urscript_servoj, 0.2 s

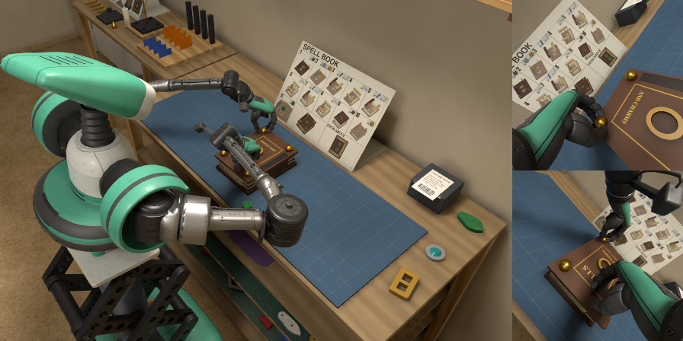R joints 84 39 -86 123 46 -77 69, 442 -14 86, -1 1 -100, 95 30 0, 12, tips 15 33 124, 24 60 125, 6 61 125, -10 40 66, -21 39 59. L joints 75 34 -68 88 55 -65 27, 609 78 87, 1 0 -100, -91 42 -1, 16, tips 19 -31 124, 24 -64 125, 5 -61 124, -10 -43 56, -22 -42 51. Torso joints 257. Base. Camera -193 -859 1081, 46 56 -70, 77 -63 0
servoj([1.4646, 0.6864, -1.5013, 2.1485, 0.8017, -1.3432, 1.2087]) # right
rq_move(223) # right
set_thumb([0.015, 0.033, 0.124]) # right
set_index([0.024, 0.060, 0.125]) # right
set_middle([0.006, 0.061, 0.125]) # right
set_ring([-0.010, 0.040, 0.066]) # right
set_little([-0.021, 0.039, 0.059]) # right
servoj([1.3006, 0.5978, -1.1794, 1.5394, 0.9665, -1.1311, 0.4676]) # left
rq_move(213) # left
set_thumb([0.019, -0.031, 0.124]) # left
set_index([0.024, -0.064, 0.125]) # left
set_middle([0.005, -0.061, 0.124]) # left
set_ring([-0.010, -0.043, 0.056]) # left
set_little([-0.022, -0.042, 0.051]) # left
set_torso([0.257])
set_base([0.000, 0.000, 0.0000])

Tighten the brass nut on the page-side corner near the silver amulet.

servoj([1.4579, 0.6849, -1.5101, 2.1427, 0.8013, -1.3410, 1.2061]) # right
rq_move(219) # right
set_index([0.024, 0.061, 0.126]) # right
servoj([1.3010, 0.5962, -1.1801, 1.5396, 0.9602, -1.1342, 0.4785]) # left
rq_move(210) # left
set_index([0.025, -0.064, 0.125]) # left
set_middle([0.005, -0.062, 0.124]) # left
set_little([-0.021, -0.041, 0.051]) # left
set_base([0.000, 0.000, 0.0003])
